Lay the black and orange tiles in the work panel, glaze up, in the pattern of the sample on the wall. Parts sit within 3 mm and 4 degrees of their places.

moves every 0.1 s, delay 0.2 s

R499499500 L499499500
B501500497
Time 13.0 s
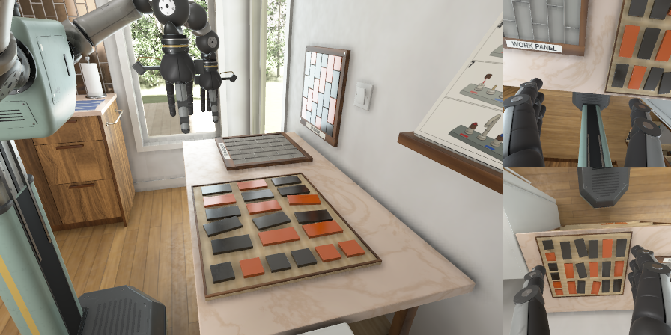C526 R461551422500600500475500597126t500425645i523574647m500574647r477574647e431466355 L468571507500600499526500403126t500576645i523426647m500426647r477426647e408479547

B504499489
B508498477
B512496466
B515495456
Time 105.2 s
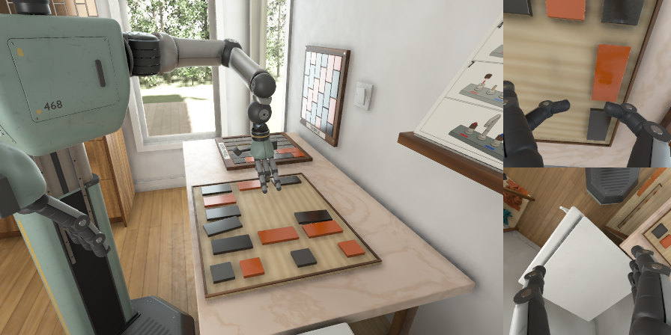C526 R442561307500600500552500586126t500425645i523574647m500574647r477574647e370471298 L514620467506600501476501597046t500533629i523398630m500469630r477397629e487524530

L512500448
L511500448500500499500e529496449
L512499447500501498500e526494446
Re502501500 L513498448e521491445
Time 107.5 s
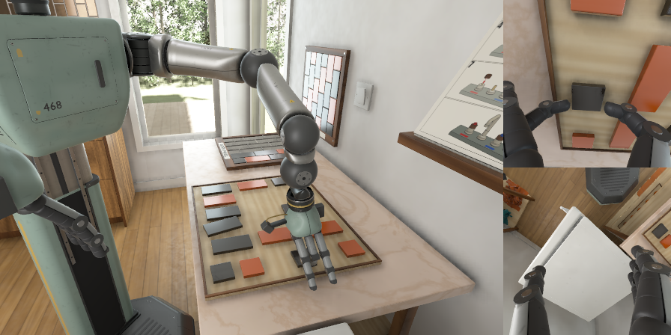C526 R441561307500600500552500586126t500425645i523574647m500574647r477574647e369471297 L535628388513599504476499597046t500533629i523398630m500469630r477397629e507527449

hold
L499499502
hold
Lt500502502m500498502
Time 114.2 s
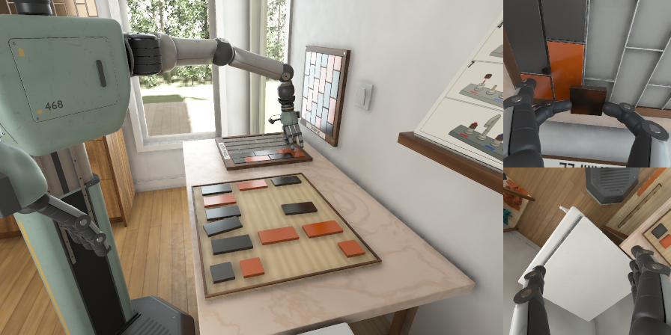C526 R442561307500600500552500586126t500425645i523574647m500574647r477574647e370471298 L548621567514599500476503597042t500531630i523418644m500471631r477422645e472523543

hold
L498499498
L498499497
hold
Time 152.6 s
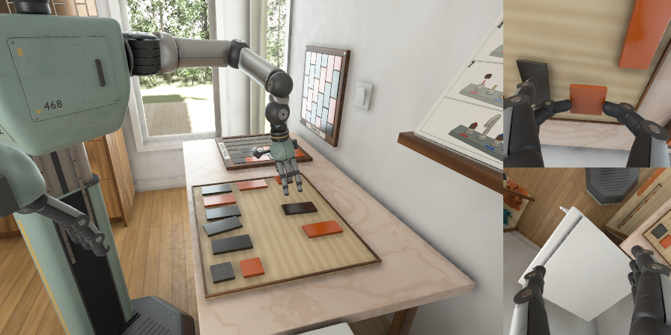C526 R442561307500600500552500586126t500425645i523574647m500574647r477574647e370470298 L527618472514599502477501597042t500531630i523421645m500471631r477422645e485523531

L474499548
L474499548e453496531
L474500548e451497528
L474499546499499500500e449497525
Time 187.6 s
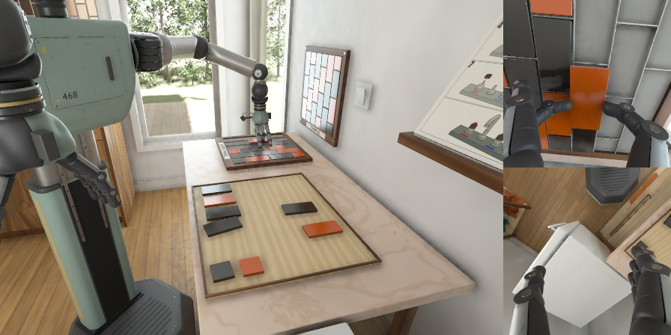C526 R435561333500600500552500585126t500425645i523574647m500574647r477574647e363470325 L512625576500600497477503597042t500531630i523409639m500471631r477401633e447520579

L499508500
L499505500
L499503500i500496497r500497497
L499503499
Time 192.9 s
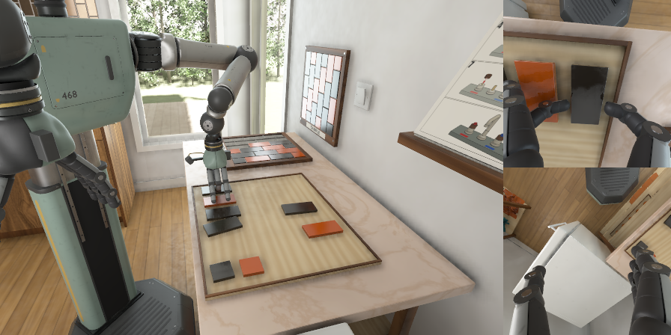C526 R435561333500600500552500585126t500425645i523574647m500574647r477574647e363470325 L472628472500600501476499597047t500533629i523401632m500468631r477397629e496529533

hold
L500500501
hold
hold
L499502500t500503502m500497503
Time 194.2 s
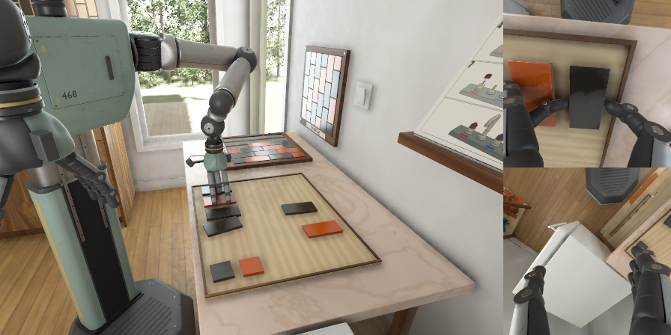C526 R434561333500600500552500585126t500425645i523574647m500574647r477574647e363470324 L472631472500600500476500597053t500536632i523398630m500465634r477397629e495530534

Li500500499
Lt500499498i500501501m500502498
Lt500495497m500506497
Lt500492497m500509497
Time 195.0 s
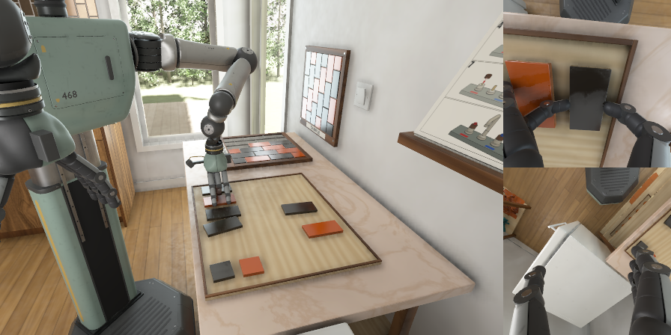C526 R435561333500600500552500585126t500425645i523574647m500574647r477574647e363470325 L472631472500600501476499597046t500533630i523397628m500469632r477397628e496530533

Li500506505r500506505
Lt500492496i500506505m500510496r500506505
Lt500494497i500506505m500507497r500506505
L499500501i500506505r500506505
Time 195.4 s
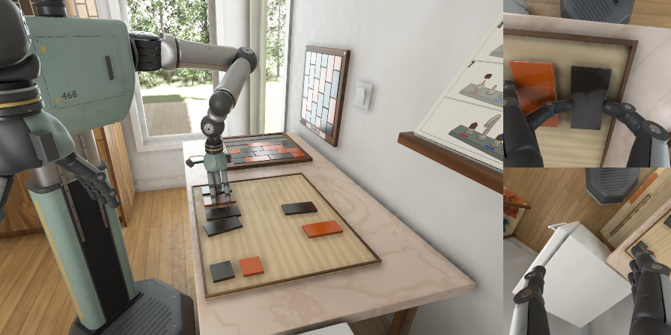C526 R434561333500600500552500585126t500425645i523574647m500574647r477574647e363470325 L472631472500600500476500597042t500532630i523400632m500472631r477401632e495530534

L499494502t500494497i500506505m500508497r500506505
L499487503t500491497i500506505m500511496r500506505
L500479503i500505504m500512496r500507505
L503473506t500490496i500502502m500513495r500504503e498481505
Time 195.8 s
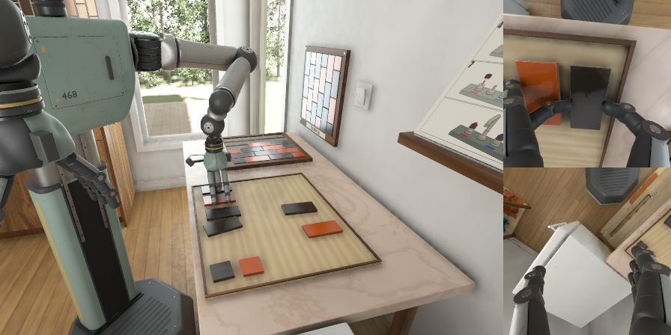C526 R435561333500600500552500585126t500425645i523574647m500574647r477574647e363470324 L472629472500600500476500597042t500531630i523405636m500471631r477406636e495529534

L510475516i500502501m500514495r500502501e491476521
L518481527t500490496m500516494r500502501
L523490536
L527496543t500489495i500499499m500517493r500505503
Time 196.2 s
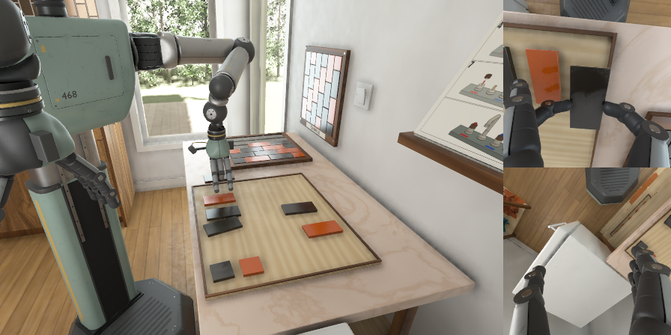C526 R434561333500600500552500585126t500425645i523574647m500574647r477574647e362470324 L476619478500600500476500597042t500531630i523411640m500471631r477410639e491521544

L526499546t500488495r500506503
L524499545
L522499547500501499500i500497498r500505503
L519499549r500505502
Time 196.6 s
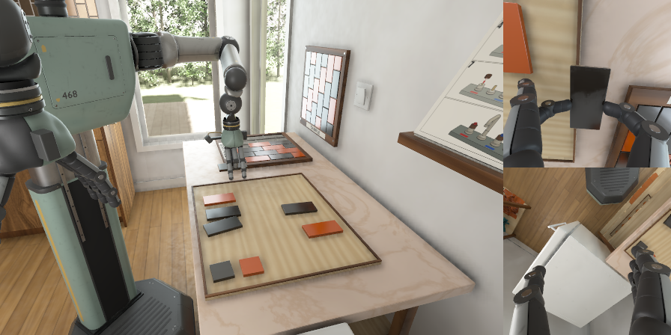C526 R435561333500600500552500585126t500425645i523574647m500574647r477574647e363470324 L488618497500600500476500597042t500531630i523415642m500471631r477416642e474522563

L514499549
L511499550500500499500
L506499550499500500500m500518493r500502501
L502499550
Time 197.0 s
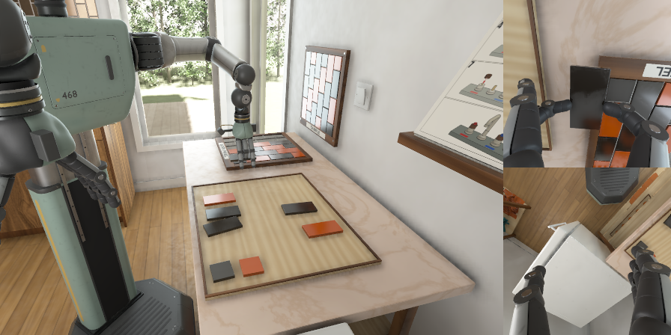C526 R435561333500600500552500585126t500425645i523574647m500574647r477574647e363470324 L495618519500600499476501597042t500531630i523414642m500471631r477421644e456522575

Re502501500 L498499551e467489512
L495499552500500499500e467483510
L492500552e468487508
L491501550e471493506
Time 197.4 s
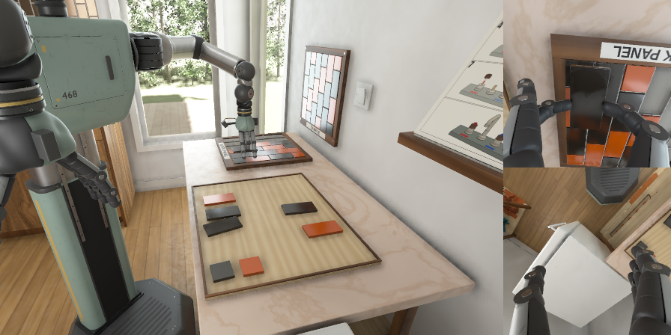C526 R435561333500600500552500585126t500425645i523574647m500574647r477574647e363470324 L495618541500600498476502597042t500531630i523414642m500471631r477422645e440518581

L488503548e473494505
L488504543e478496503
L489505536500500500500
L491505526
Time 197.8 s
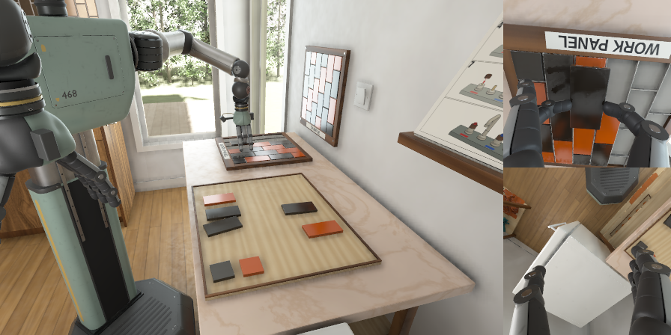C526 R435561333500600500552500585126t500425645i523574647m500574647r477574647e363470324 L491620562501600498477502597042t500531630i523414642m500471631r477422645e428515583

L494504516
L497502508
hold
L498499500
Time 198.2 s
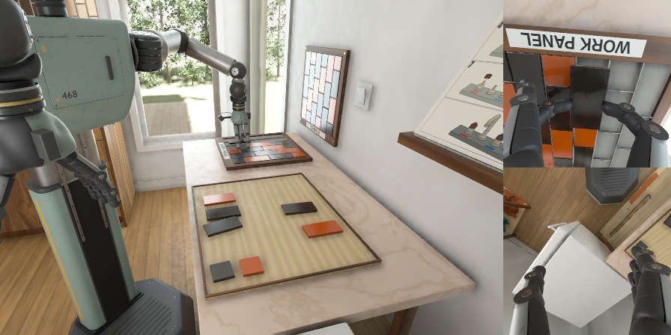C526 R435561333500600500552500585126t500425645i523574647m500574647r477574647e363470324 L488622570501600498477502597042t500531630i523414642m500471631r477422645e425515584

hold
hold
hold
hold
L499499499
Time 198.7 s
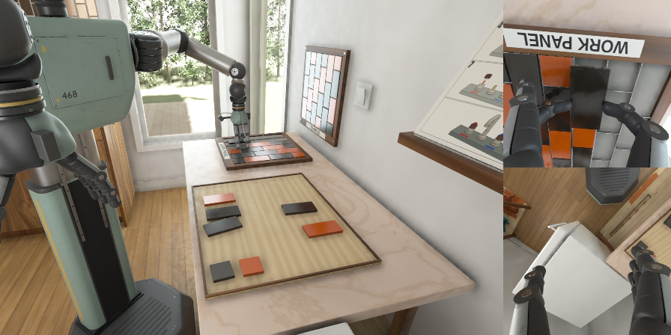C526 R435561333500600500552500585126t500425645i523574647m500574647r477574647e363470324 L488622570501600498477502597042t500531630i523414642m500471631r477422645e425515584

hold
L499498499
L499498499
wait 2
Li500496498r500490495
hold
Lr500491495
Li500496497r500491494
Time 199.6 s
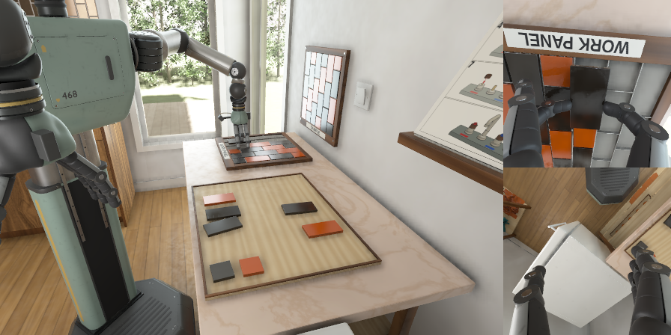C526 R435561333500600500552500585126t500425645i523574647m500574647r477574647e363470324 L488622570501600498477502597042t500531630i523412641m500471631r477416642e425515584

Li500495496r500491494
Li500494496r500491494
Li500493495r500491494
Li500493495r500492493
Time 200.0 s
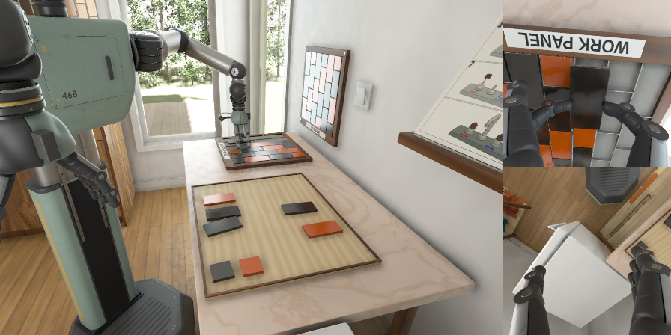C526 R435561333500600500552500585126t500425645i523574647m500574647r477574647e363470324 L488622570501600498477502597042t500531630i523407637m500471631r477406636e425515584

hold
hold
L497505499499500500500
L495511499
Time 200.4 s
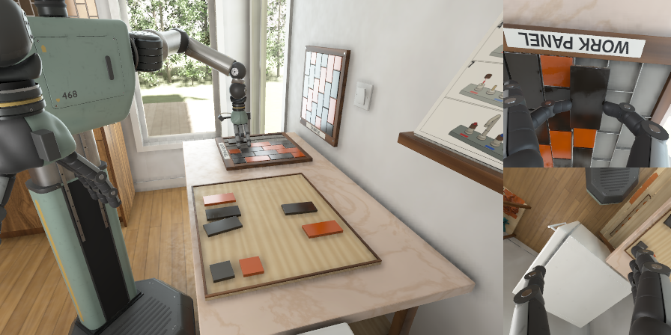C526 R435561333500600500552500585126t500425645i523574647m500574647r477574647e363470324 L488622570501600498477502597042t500531630i523402633m500471631r477399630e425515584

L495513500
L496511500
L497508500
L498505500
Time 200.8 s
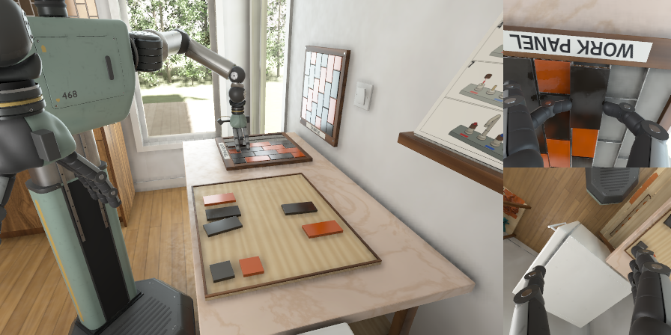C526 R435561333500600500552500585126t500425645i523574647m500574647r477574647e363470324 L487627570500600497477503597042t500531630i523402633m500471631r477398629e426515584

L498503500
L498502499
hold
Li500497497
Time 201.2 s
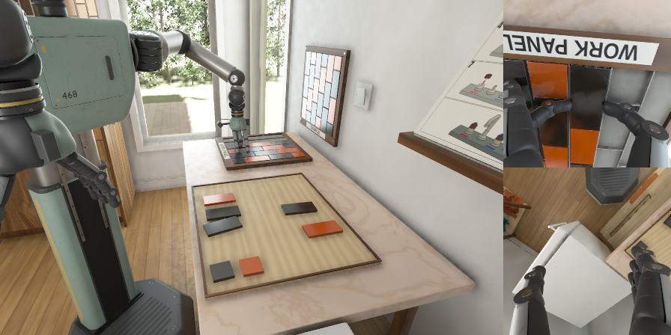C526 R435561333500600500552500585126t500425645i523574647m500574647r477574647e363470324 L487629570501600497477503597042t500531630i523402633m500471631r477398629e427516584

hold
Li500497497
Lt500491496i500497498m500514495
Lt500497499i500499499m500505499
Lt500501500m500500501
Lm500499500
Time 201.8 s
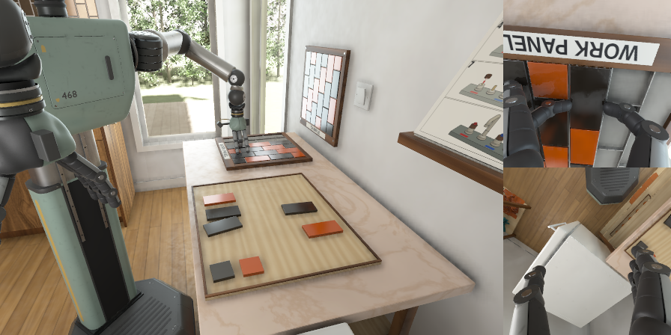C526 R435561333500600500552500585126t500425645i523574647m500574647r477574647e363470324 L487629570501600497476503597042t500531630i523401632m500471631r477398629e427516584

L499500500t500501500i500501501m500498500
Lt500502500
Lt500503500m500496500
Lt500504500m500496501
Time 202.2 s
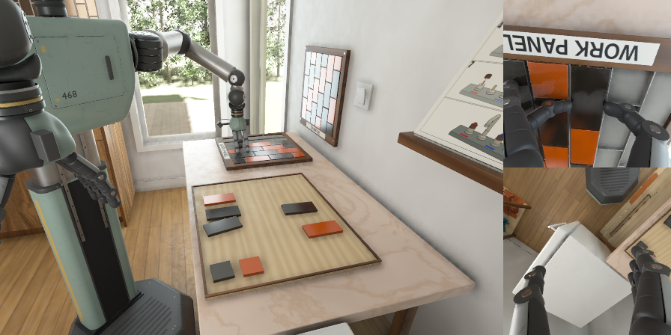C526 R435561333500600500552500585126t500425645i523574647m500574647r477574647e363470324 L487629570501600497477503597043t500532630i523401632m500471631r477398629e427516584

L499498499m500495501
L499493499e498501500
L499487498t500501500e496501500
L499480493t500499500i500498498m500501500e495498500
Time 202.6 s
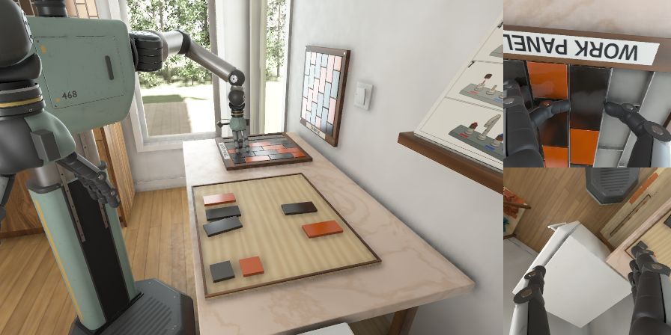C526 R435561333500600500552500585126t500425645i523574647m500574647r477574647e363470324 L487629570501600497477503597049t500535630i523402633m500468631r477398629e426516584

L500477485i500497497e497496500
L500483470t500498499i500496497m500502499e505499499
L502491458e513503499
L503497451i500498498e522507497
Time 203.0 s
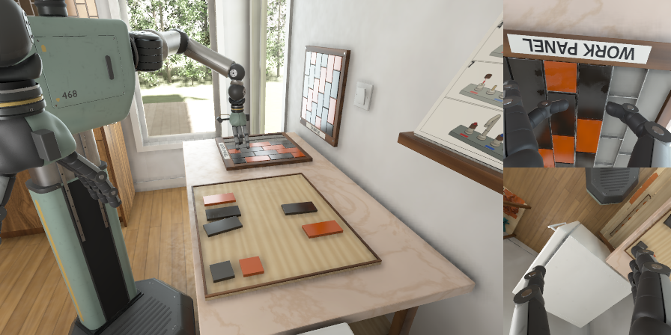C526 R435561333500600500552500585126t500425645i523574647m500574647r477574647e363470324 L487621565501600497476503597050t500535630i523400632m500467631r477398629e425515584

L504499449e529507495
L503499447r500500501e534506493
L504498447500500500500e538506491
L502500448e541508488
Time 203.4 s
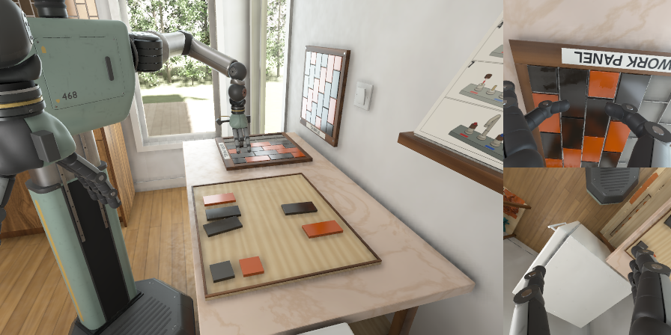C526 R435561333500600500552500585126t500425645i523574647m500574647r477574647e363470324 L489620544501600497477503597047t500534629i523398630m500468630r477398629e436517582

L503499448r500501500
L503499448500500500500
L503499448
L503499448r500496497
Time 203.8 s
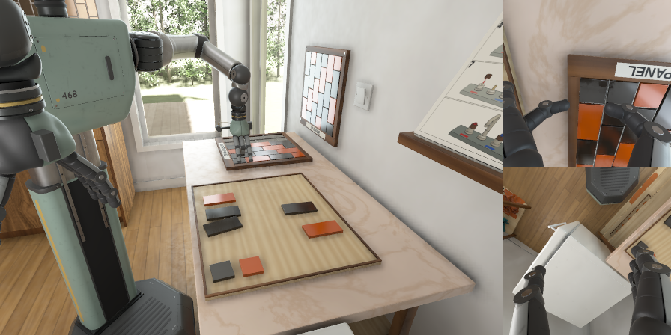C526 R435561333500600500552500585126t500425645i523574647m500574647r477574647e363470324 L491620521500600498476502597047t500533629i523398629m500468630r477399630e455520576

L503499448r500496496
L503499448
L503499447r500499499
L503499449e542504454
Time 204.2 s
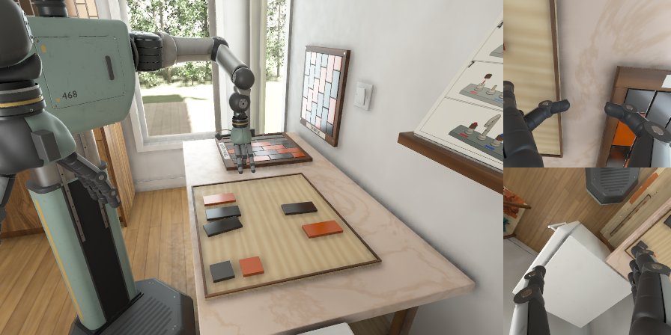C526 R435561333500600500552500585126t500425645i523574647m500574647r477574647e363470324 L493620498500600498477502597047t500533629i523398629m500468630r477398630e475523562

L503499447500500500500
L503498448
L502499447e532496445
L503499448500500500500e529486441
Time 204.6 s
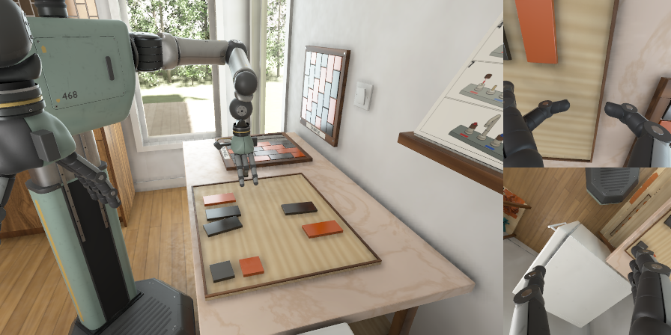C526 R435561333500600500552500585126t500425645i523574647m500574647r477574647e363470324 L495620476500600499476501597047t500533629i523398629m500468630r477397629e492525542

L504499449e523488443
L503499449
L502499448e513496445
L503499448500500500500e510491443
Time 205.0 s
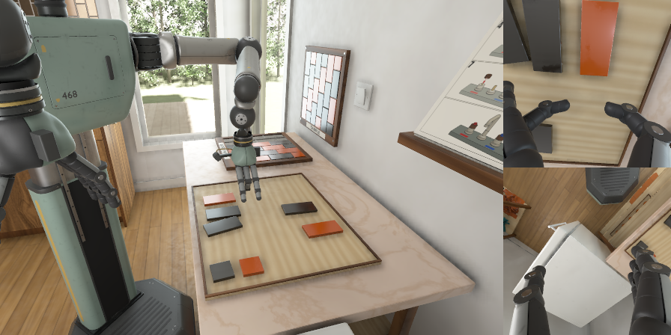C526 R435561333500600500552500585126t500425645i523574647m500574647r477574647e362470324 L497620453500600499476501597047t500533629i523398629m500468630r477398629e502521518

L503499449e506494445
L503499448e502499447
L503499448
L503502448
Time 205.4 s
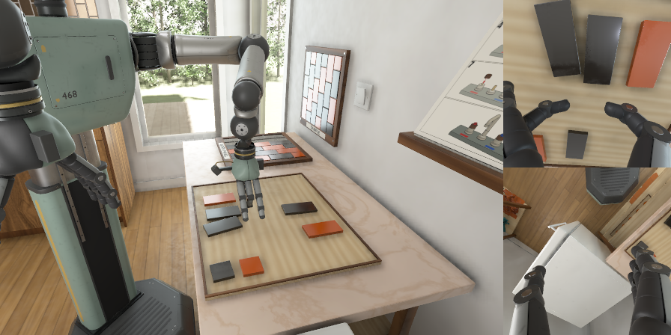C526 R434561333500600500552500585126t500425645i523574647m500574647r477574647e362470324 L499620430500600500476500597047t500533629i523398629m500468630r477398629e504519494

L503504450
L504506450
L503508449500500500500
L503510451
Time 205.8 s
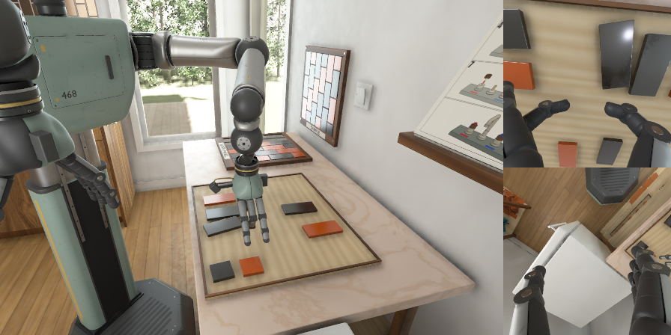C526 R434561333500600500552500585126t500425645i523574647m500574647r477574647e362470324 L501622407500600500476500597047t500533629i523398629m500468630r477398629e500522472

L503510455
L502508464
L502504474
L501501486
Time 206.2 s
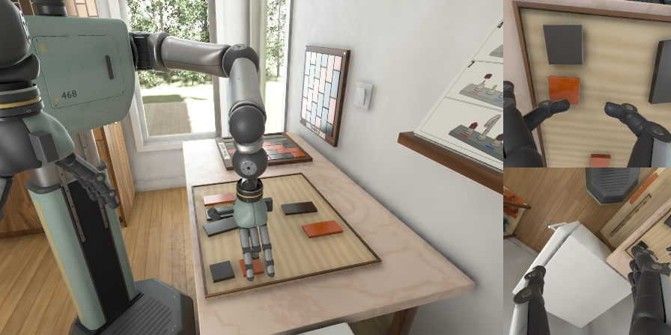C526 R434561332500600500552500585126t500425645i523574647m500574647r477574647e362470324 L502626387499600501476499597047t500533629i523398629m500468630r477398629e491526451

L501500495
L501500500
hold
L499499501
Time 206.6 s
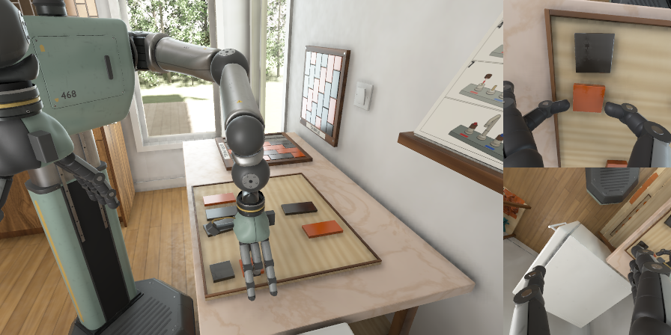C526 R434561333500600500552500585126t500425645i523574647m500574647r477574647e362470324 L503627380500600500476500597047t500533629i523398629m500468630r477398629e488527447

hold
hold
hold
L500499503
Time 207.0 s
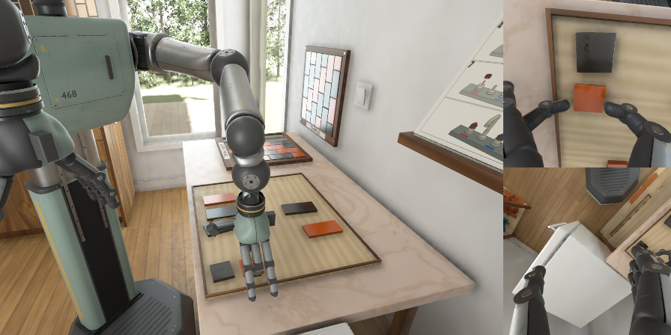C526 R434561332500600500552500585126t500425645i523574647m500574647r477574647e362470324 L503627380500600500476500597047t500533629i523398629m500468630r477398629e488527447

L500499504
L500499504
hold
hold
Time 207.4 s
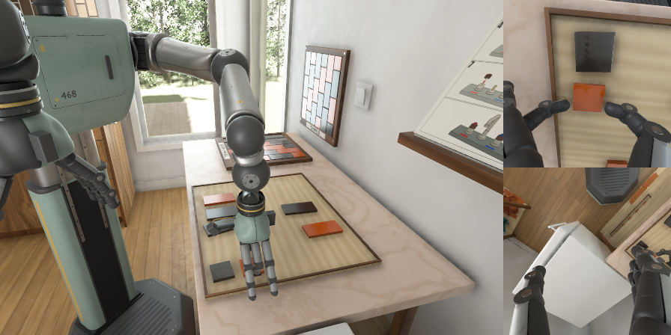C526 R434561333500600500552500585126t500425645i523574647m500574647r477574647e362470324 L503627381500600500476500597047t500533629i523398629m500468630r477398629e488527447

L500504502t500501501m500499501
L501508503t500502503m500497504
L500509504e498502496
L500506503e498501497
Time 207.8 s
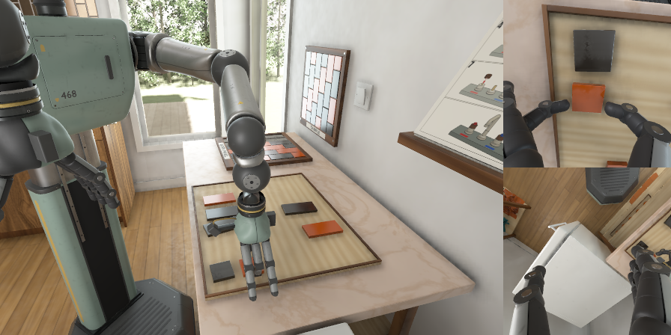C526 R434561332500600500552500585126t500425645i523574647m500574647r477574647e362470324 L503629381500600500476500597049t500534629i523398629m500467632r477398629e488528447

L500503502
L500502502
hold
hold
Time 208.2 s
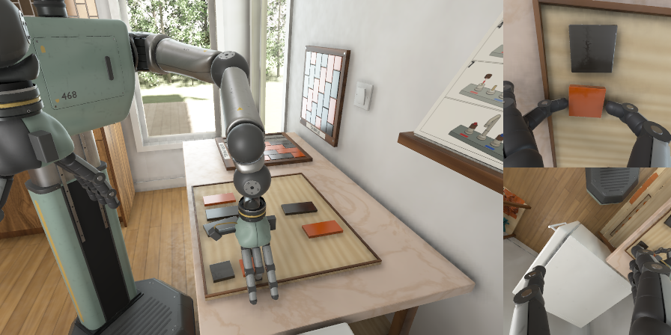C526 R434561332500600500552500585126t500425645i523574647m500574647r477574647e362470324 L503631382500600500476500597053t500536632i523398629m500465634r477398629e488528447

Lt500498498m500502498
Lt500494497m500505496
Lm500508496
Lt500494498m500509498
L499499502t500501501m500502500
Lt500500501i500503503m500503499r500503503
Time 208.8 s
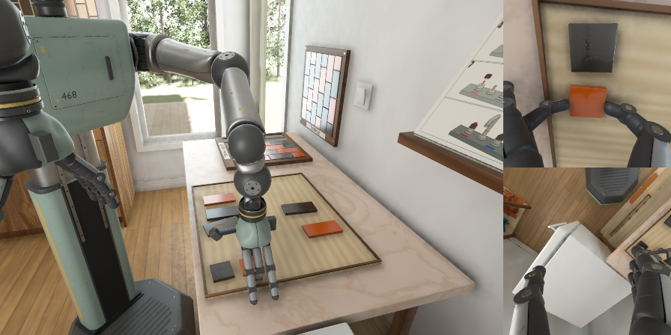C526 R434561332500600500552500585126t500425645i523574647m500574647r477574647e362470324 L504631382500600500476500597044t500532629i523398629m500470631r477398629e488528447

Li500504504m500505497r500505504
Lt500497498i500505504r500505504
Li500505504
Li500502502m500503499r500504503
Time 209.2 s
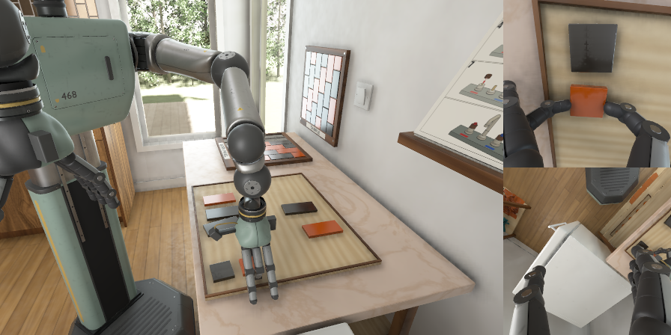C526 R434561332500600500552500585126t500425645i523574647m500574647r477574647e362470324 L504631382500600500476500597043t500532630i523401632m500471630r477402633e488528447

L499499502t500495499i500503502m500505500
L499493502
L500486502i500501501
L501477504i500502501m500508498r500502501
L501473509t500495499i500503502m500509497r500503502
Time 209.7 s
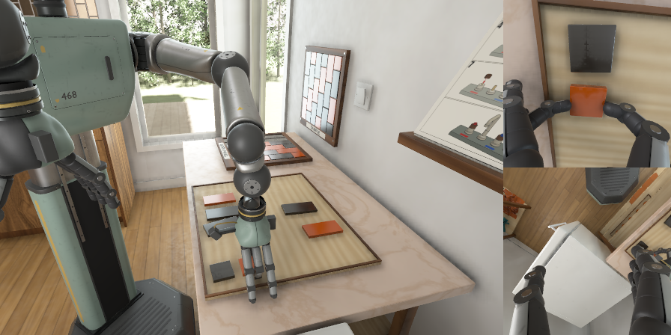C526 R434561332500600500552500585126t500425645i523574647m500574647r477574647e362470324 L503630382500600500476500597042t500531629i523406636m500471631r477405635e489527448

L503475520t500494498i500502501m500510496r500504502e512477518
L505482534501500500500i500504502m500511496r500504503e516478527
L508489546t500493497i500504503m500512495r500504503e520486539
L509496551500500500500t500492497i500505503m500513495r500504503e520492546
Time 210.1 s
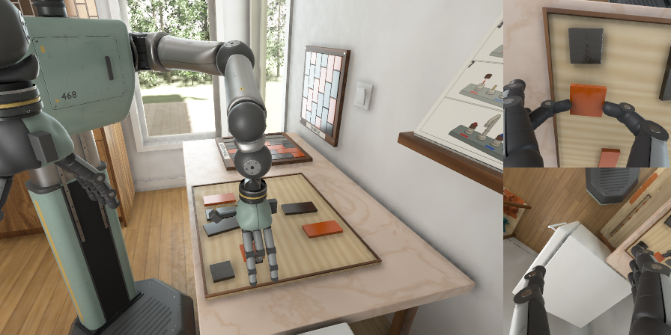C526 R434561332500600500552500585126t500425645i523574647m500574647r477574647e362470324 L505620388500600500476500597042t500531629i523408637m500471631r477409638e494518457

L510499553i500504503r500504502
L510499555t500491496i500504502m500514494r500503502
L510499554i500504502m500515494r500504502
L509499554500500500500
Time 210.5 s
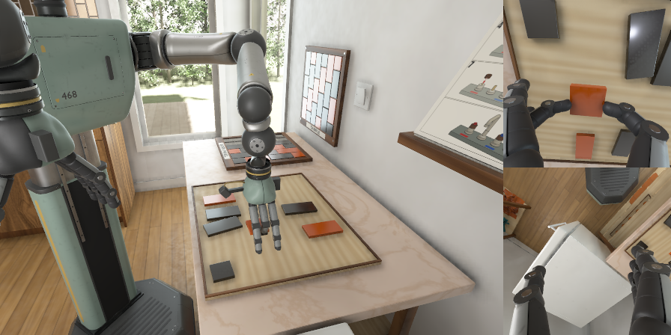C526 R435561333500600500552500585126t500425645i523574647m500574647r477574647e362470324 L509618409500600500476500597042t500531629i523413640m500471631r477413641e502515478

L509499553t500490496i500504502m500517493r500504502e504496549
L509499554t500489496i500504502m500518493r500504502e500494546
L509499554500500500500i500505502m500518492r500504502
L509499553
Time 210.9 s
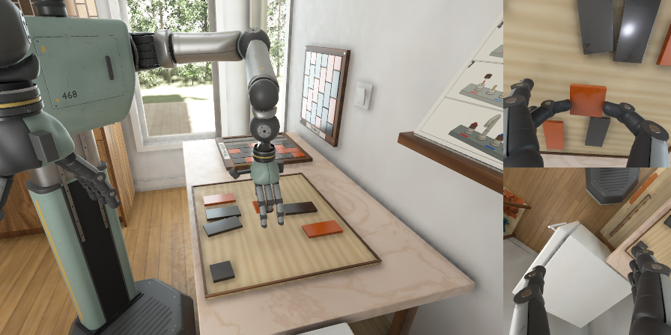C526 R434561333500600500552500585126t500425645i523574647m500574647r477574647e362471324 L513618432500600500476501597042t500531629i523417642m500471631r477417643e504513500

L510498552i500503502r500503501
L509499552
L509499552
L509499554
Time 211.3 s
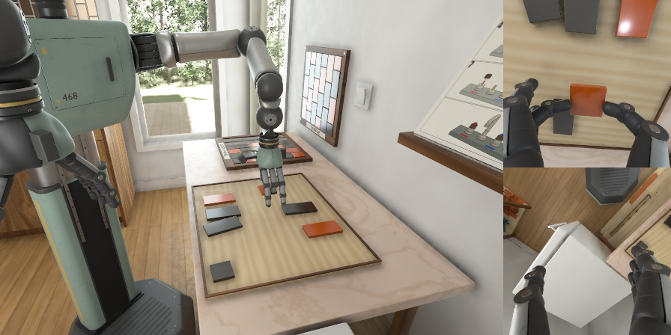C526 R434561333500600500552500585126t500425645i523574647m500574647r477574647e362471325 L517618455500600499477501597042t500531630i523421644m500471631r477421644e500514522

L509499554
L509499553500500499500
L510499553
L509499552e479501531
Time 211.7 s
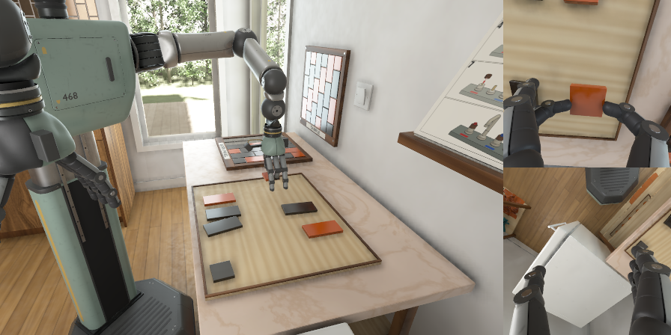C526 R435561333500600500552500585126t500425645i523574647m500574647r477574647e362471325 L521618478500600499477501597042t500531630i523422645m500471631r477422645e492516541

L509499552
L509499551
L509499553
L509498553
